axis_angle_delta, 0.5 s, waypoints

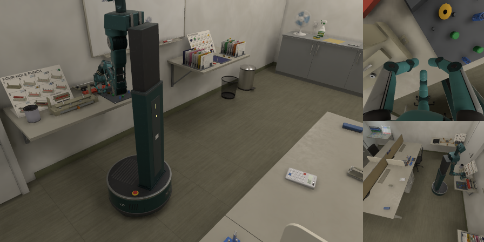R 403 -164 74, 0 0 -100, -99 -11 0, 24, tips 0 -20 152, 18 10 153, -17 10 152. Base. Camera -908 1329 950, 32 -79 -52, -92 -39 2

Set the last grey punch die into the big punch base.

position: -9.1 -15.5 -0.9; rotation: -0.01 0.00 -1.00 33.9; gripper: 2.4; thumb: 0.0 0.0 0.0; index: 0.0 0.0 0.0; middle: 0.1 0.0 0.0
base: 0.0 0.0 0.0
